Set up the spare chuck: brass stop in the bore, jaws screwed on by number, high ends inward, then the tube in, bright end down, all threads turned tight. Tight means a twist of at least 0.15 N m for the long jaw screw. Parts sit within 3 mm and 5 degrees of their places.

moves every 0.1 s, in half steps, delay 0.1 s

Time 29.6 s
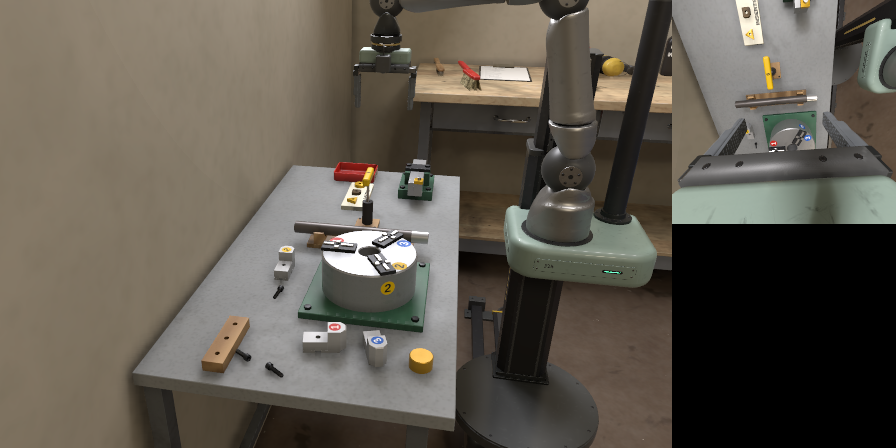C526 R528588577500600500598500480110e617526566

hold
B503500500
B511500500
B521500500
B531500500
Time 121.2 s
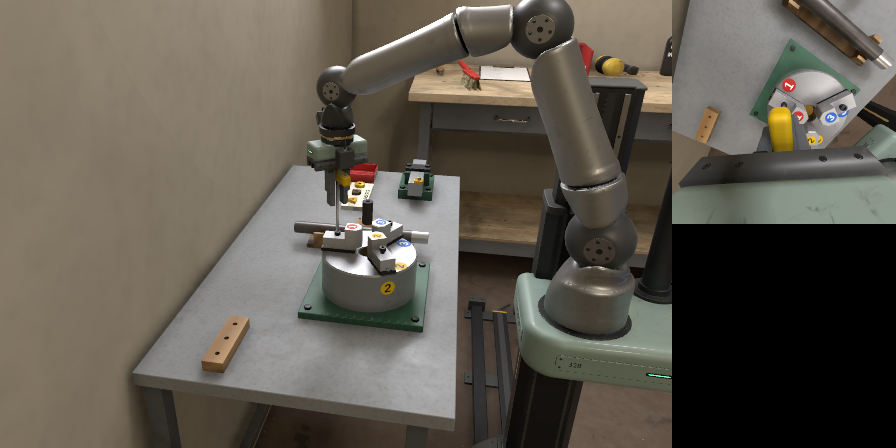C526 R501621516500600500599500513017e582533489

R500502500500608500500
R500502500501608499500
R500502500501608499500e497500494
R500502500500608500500
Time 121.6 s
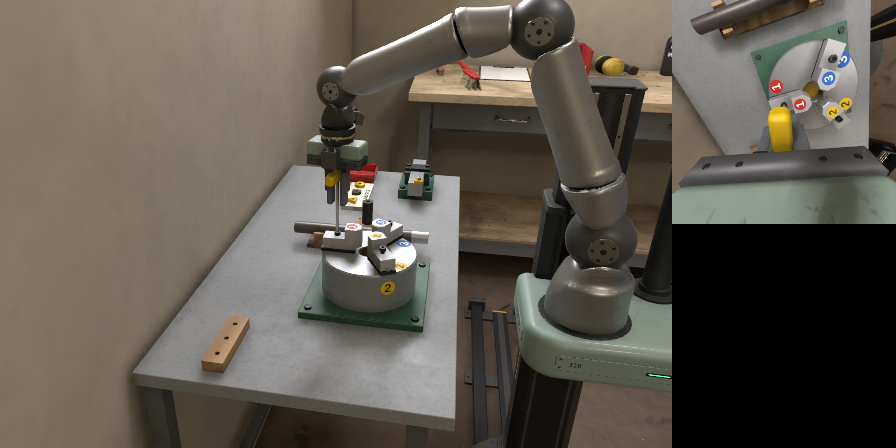C526 R501621516501600500583500444017e581533487

R500502500500608500500
R500502500500608500500
R500502500500608500500
R500502500500608500500
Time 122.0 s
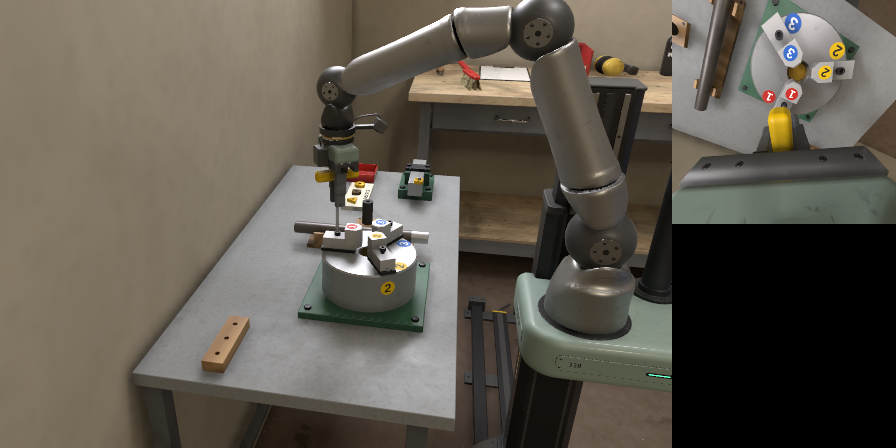C526 R501622516500600500514500401017e580533484

R500502500500608500500
R500502500500606500500
R500502500500608500500
R500502500500608500500
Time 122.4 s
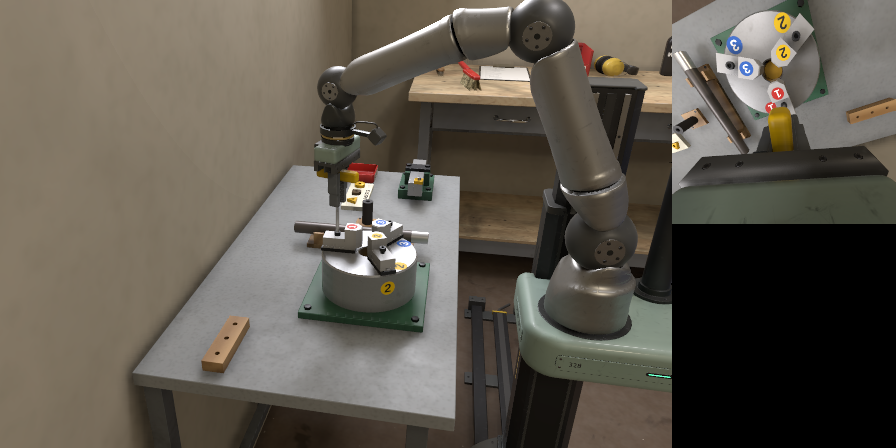C526 R501622516500600500437500423017e579533481

R500502500500608500500e496502493
R499502501500608500500
R499502501500608500500
R500502500500608500500
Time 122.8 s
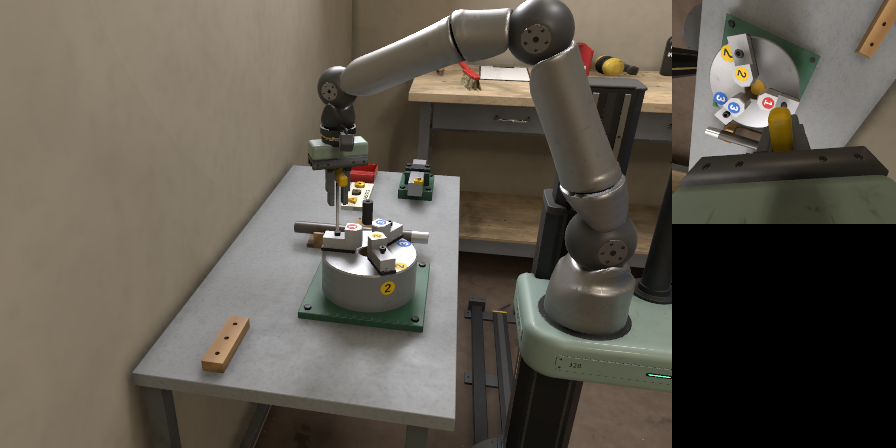C526 R501622516500600500400500494017e578533478

R500502500500608500500
R500502500501608499500
R499502501501608499500
R500502500500606500500
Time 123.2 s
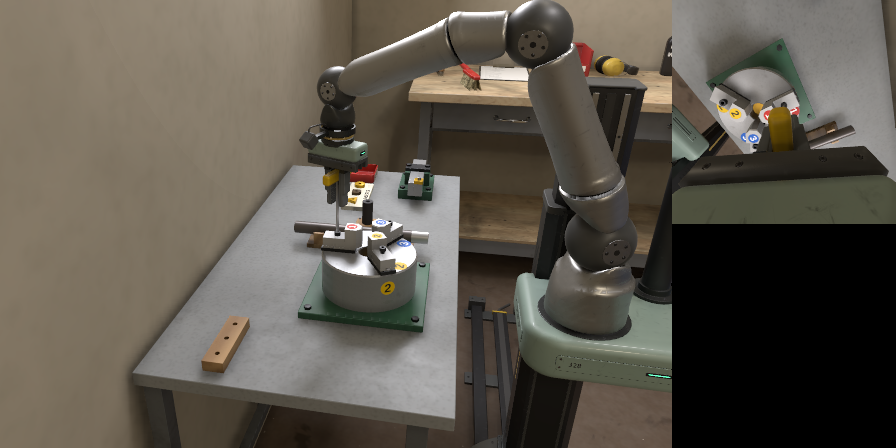C526 R501622516500600500428500570017e576534474

R501502501500608500500e493504487
R500502500500600500500
R500502500500562500500
R500502500501522499500
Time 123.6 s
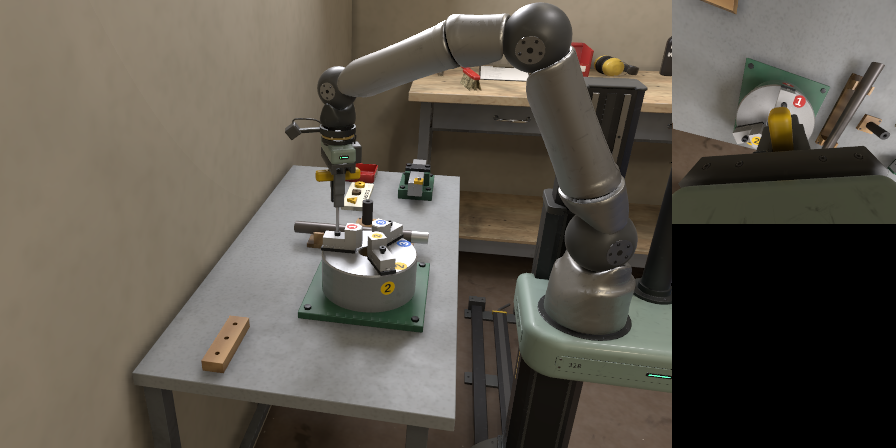C526 R501622516500600500487500599017e575535472

hold
hold
R501500501500494500500
R501496501500486500500
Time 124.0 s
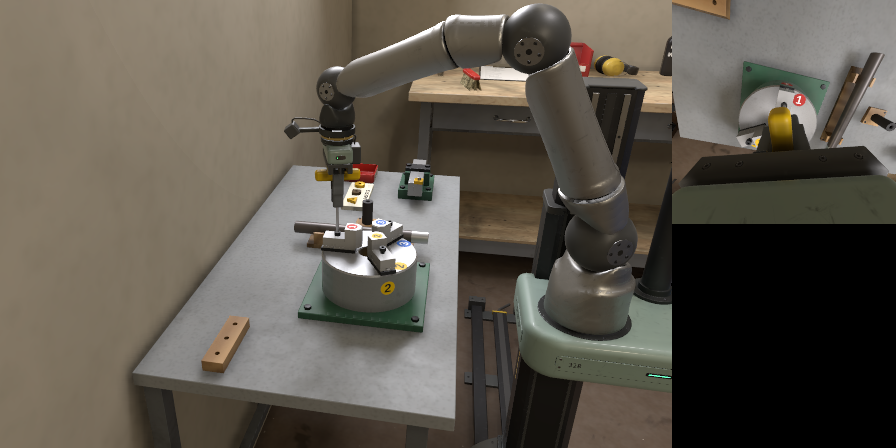C526 R501622516500600500487500599017e574535472

R500488500500484500500
R500476500500480500500
R500468500500448500500
R500466500500412500500
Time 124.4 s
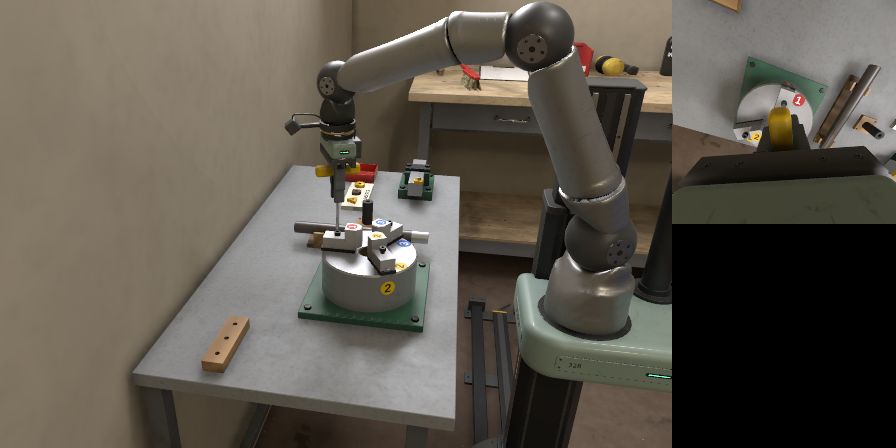C526 R501617516500600500464500593017e576534473

R503480497500396500500
R507494493500394500500
R515498486500394500500
R520500481500394500500
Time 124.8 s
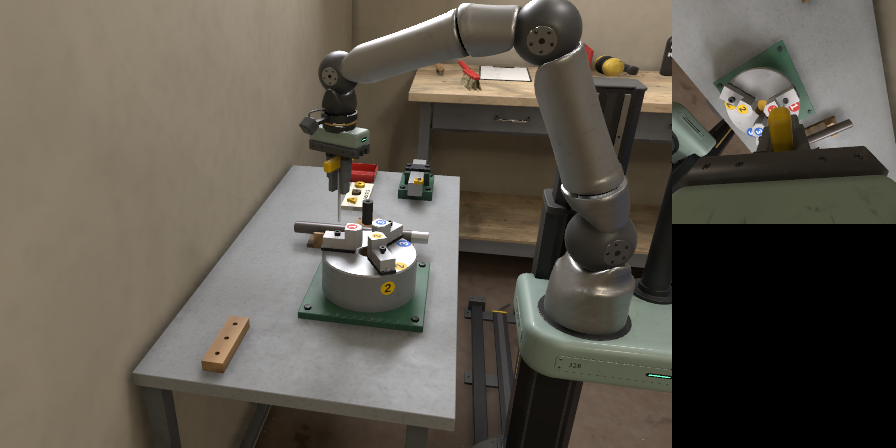C526 R502615514500600500408500538017e581532476

R526500478500394500500
R530500474499394499500
R535498470499394499500
R536498469500394500500
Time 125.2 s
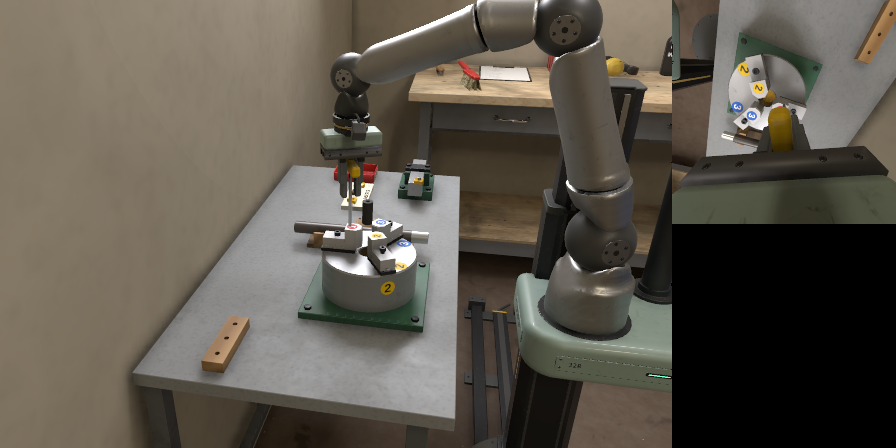C526 R509615509500600500409500459017e589529477

R536500469500394500500
R536500469500394500500
R535500470500394500500
R533498471500392500500
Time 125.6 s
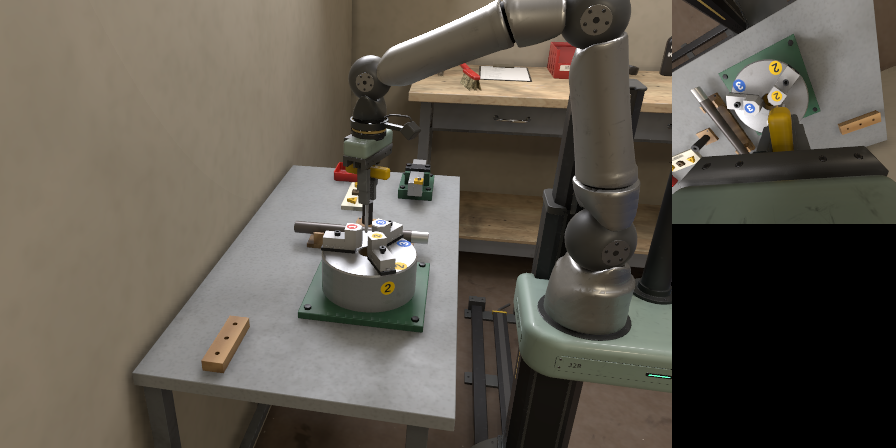C526 R518615501500600500478500403017e599527477

R526498475499394499500
R522500479499394499500
R517504486500394500500
R512506492500394500500
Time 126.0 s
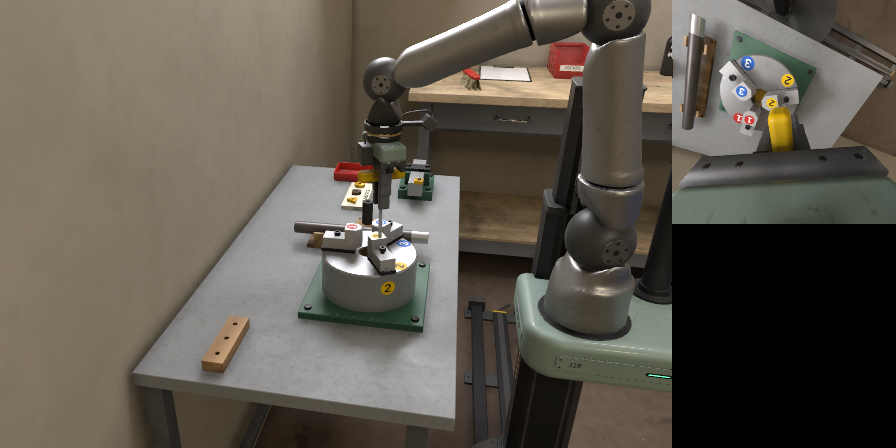C526 R523615497500600500556500417017e605526477

R504506496500394500500
R500506500500394500500
R500504500501394501500
R500502500501400501500
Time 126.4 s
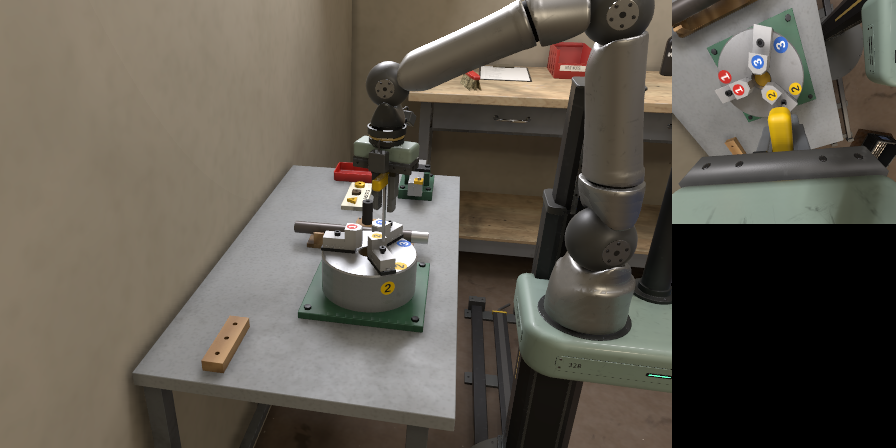C526 R523616497500600500597500474017e605526477

R500498500500438500500
hold
R500500500500498500500
hold
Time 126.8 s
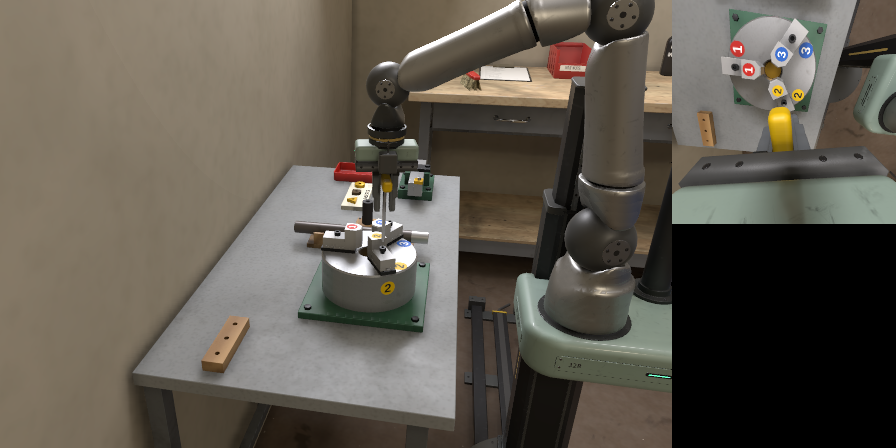C526 R523616497500600500600500501017e605526477

hold
R499508499500498500500
R500518500500496500500
R500520500
R500518500500508500500
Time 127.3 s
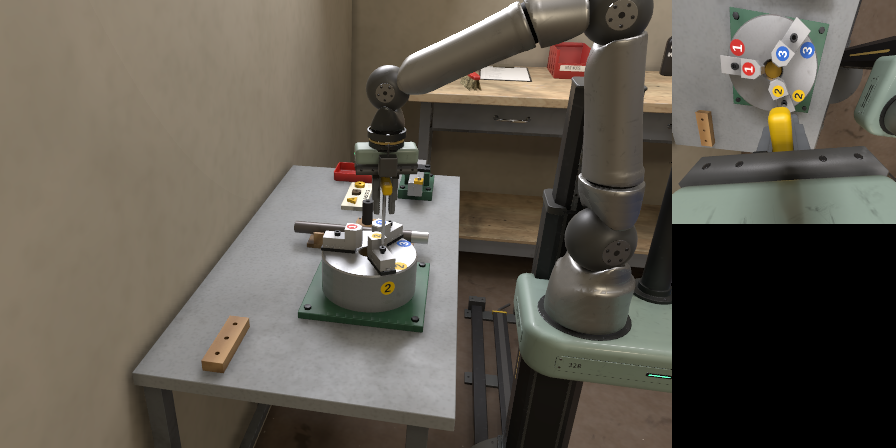C526 R523619497500600500600500503017e604526477

R500512500500548500500
R500504500500590500500
R501502499500610500500
R501502499500616500500
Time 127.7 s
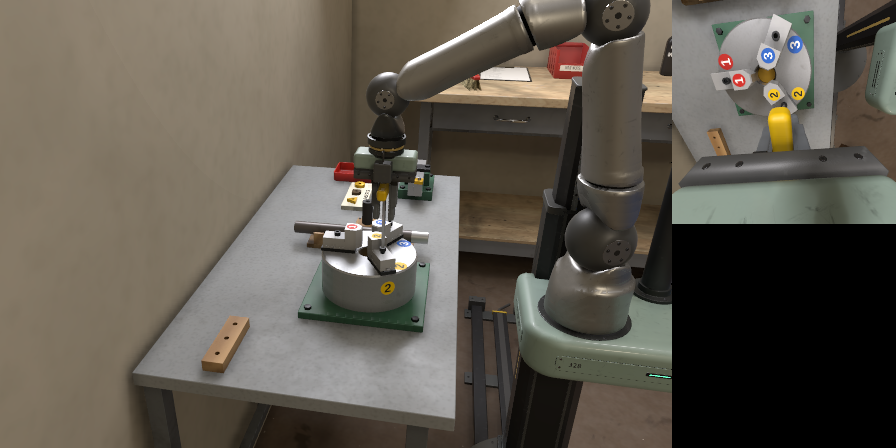C526 R523620497500600500585500448017e603526476

R500502500500616500500
R500502500499614499500
R500502500500614500500
R501502499500614500500
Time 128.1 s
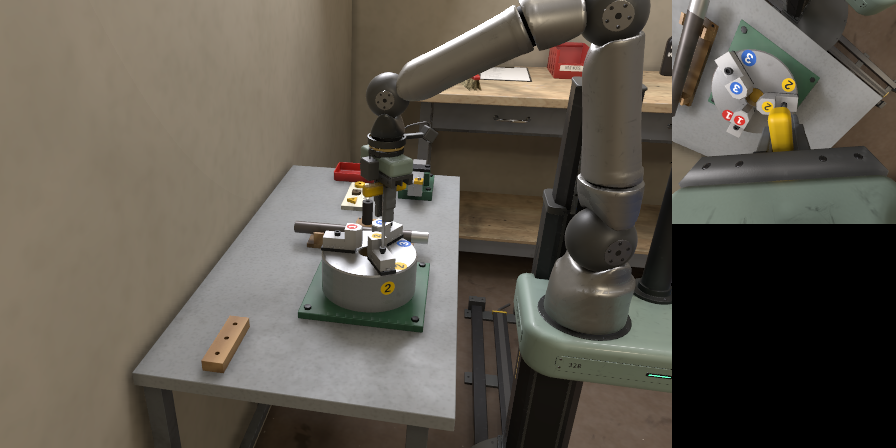C526 R523621497501600500525500403017e603526476

R501502499500614500500
R500502500499616501500
R499502499499614501500
R499502499499614499500
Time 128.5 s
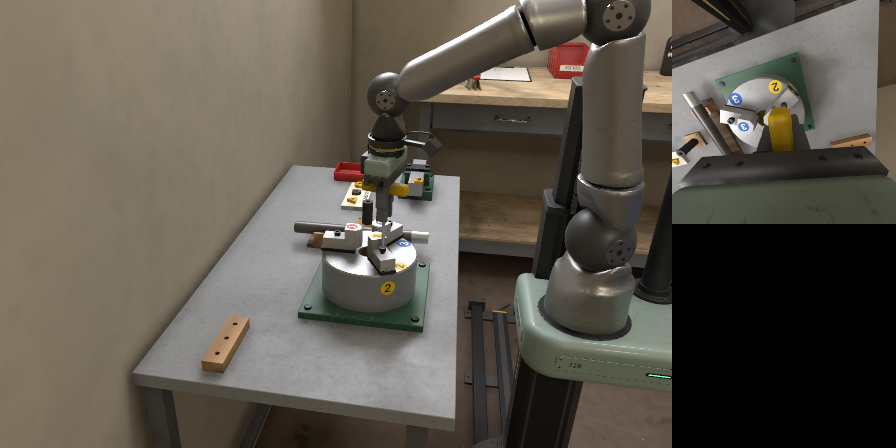C526 R523621497500600500441500419017e603526476

R499502499499614499500
R500502500499614501500
R499502499499614501500
R499502499500614500500
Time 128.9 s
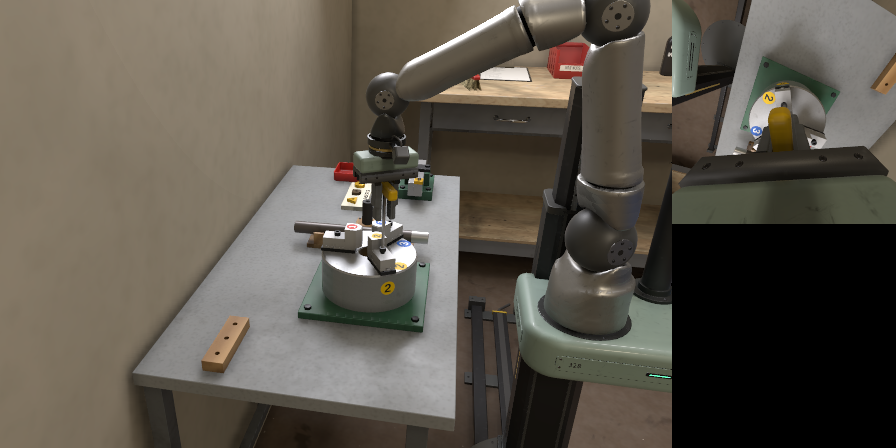C526 R523621496500600500400500493017e603526476

R499502499500614500500
R500502500499614501500
R500502500499616501500
R499502499500608500500
